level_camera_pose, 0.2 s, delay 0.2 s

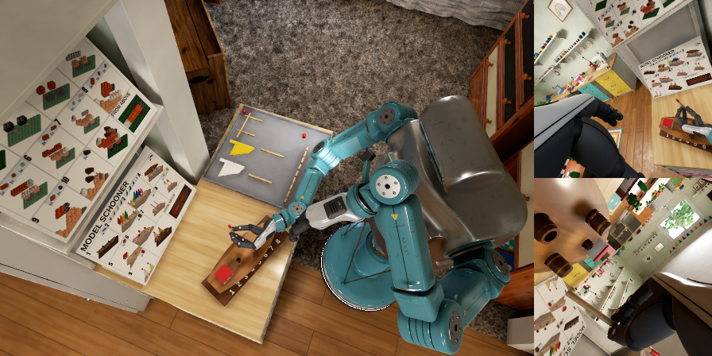R -111 1068 356, -98 0 21, -21 -2 -98, 4, tips 15 34 125, 21 51 126, 4 55 125. L 113 702 249, 0 100 0, 97 0 26, 96, tips 15 12 123, 21 -106 124, 4 -106 125. Base. Camera 1273, 0 88 47, 100 0 0
R472767339402500521479498402004t500500500i500500500m500500500 L528676312500600500597500526096t500500500i500500500m500500500 B500500500

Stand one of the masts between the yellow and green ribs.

R475769326402499521479499402000t503511497i500496498m500498499
